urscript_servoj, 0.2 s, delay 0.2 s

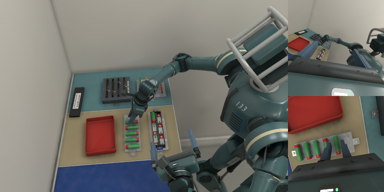R joints 58 43 -62 104 -131 84 52, 540 -204 894, 43 0 -90, 0 -100 0, 29. L joints 48 50 1 101 -44 85 -15, 397 235 1263, 3 -100 -7, -95 -5 32, 110. Torso joints 380. Base. Camera 479 796 1996, -1 -72 -69, -100 6 -5
servoj([1.0137, 0.7588, -1.0770, 1.8110, -2.2845, 1.4677, 0.9063]) # right
rq_move(187) # right
servoj([0.8410, 0.8674, 0.0205, 1.7572, -0.7752, 1.4830, -0.2566]) # left
rq_move(0) # left
set_torso([0.380])
set_base([0.000, 0.000, 0.0000])

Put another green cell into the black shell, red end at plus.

servoj([0.9866, 0.7584, -1.0898, 1.8010, -2.3104, 1.4349, 0.9096]) # right
